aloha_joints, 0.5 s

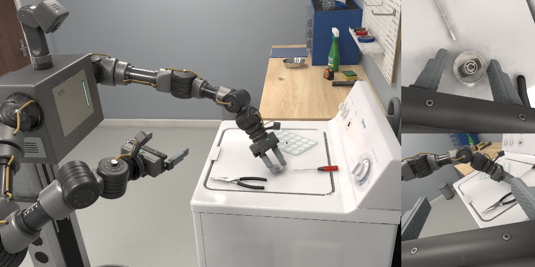R joints 37 56 -15 113 -46 26 -96, 528 -237 305, 32 94 -7, 92 -33 -21, 110. L joints 78 10 -90 35 -41 -1 -97, 812 136 21, 54 -31 -79, -49 -87 0, 56. Torso joints 799. Camera 855 -1113 775, -23 87 -43, 97 21 -9
[1.363, 0.170, -1.569, 0.603, -0.721, -0.012, -1.698, 0.51, 0.649, 0.985, -0.268, 1.967, -0.807, 0.457, -1.675, 1.00, 0.799]

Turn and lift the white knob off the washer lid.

[1.363, 0.167, -1.570, 0.598, -0.721, -0.010, -1.699, 0.31, 0.649, 0.985, -0.268, 1.967, -0.807, 0.458, -1.675, 1.00, 0.799]
